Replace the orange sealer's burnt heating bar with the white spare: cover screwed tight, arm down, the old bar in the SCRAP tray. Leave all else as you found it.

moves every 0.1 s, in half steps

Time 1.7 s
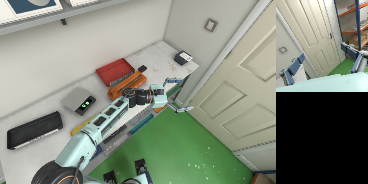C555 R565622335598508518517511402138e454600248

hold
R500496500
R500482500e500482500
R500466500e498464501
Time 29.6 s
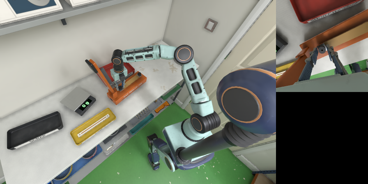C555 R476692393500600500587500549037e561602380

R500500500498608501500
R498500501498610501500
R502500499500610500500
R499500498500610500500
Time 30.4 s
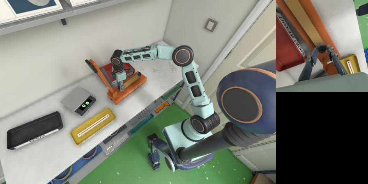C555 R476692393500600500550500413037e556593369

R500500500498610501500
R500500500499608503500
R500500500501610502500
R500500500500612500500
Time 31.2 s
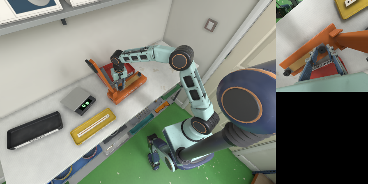C555 R476692393500600500405500468037e551588359

R500500500500566500500
hold
hold
R500500500500500500500
hold
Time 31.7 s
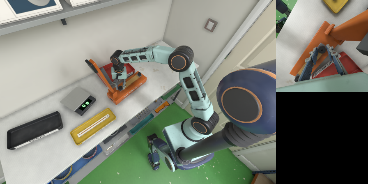C555 R476692393500600500401500487037e549588357

hold
R500500500500488500488
R500500500500470500500
R500500500500438500500
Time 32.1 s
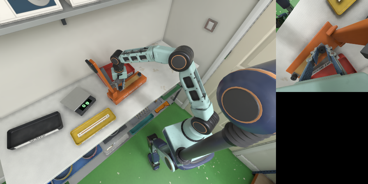C555 R476692393500600500403500477030e550588357

R500500500500406500500
R500500500500394500500
R500500500500390500500
R500498500502390499500
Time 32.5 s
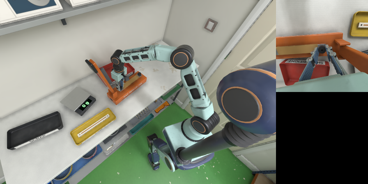C555 R476692393500600500445500416029e553589362

R500498500502390499500
R500498500502390499500
R498498501502390499500e514516529
R498498501502390499500
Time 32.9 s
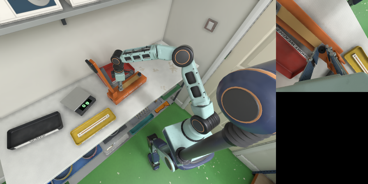C555 R476692393500600500525500403029e555592367

R500498500500390500500
R500498500500390500500
R500498500500392500500
R500498500500392500500
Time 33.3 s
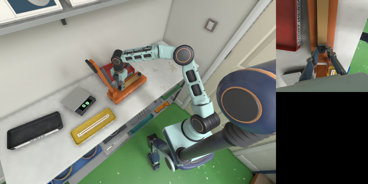C555 R476692393500600500588500453029e558595373

R500498500500388500500
R500498500502390499500e512524528
R500498500502388499500
R500496500500392500500
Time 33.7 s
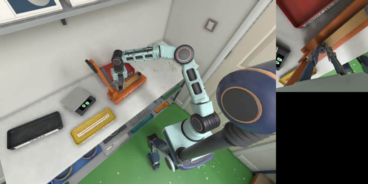C555 R476692393500600500594500535029e561600378

R498496501499400498500
R498496501500436500500
hold
hold
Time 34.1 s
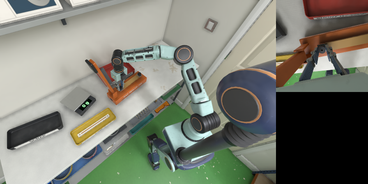C555 R476692393500600500566500575029e562603381

hold
R500496500500512500510
R500496500500530500508
R500498500500564500500
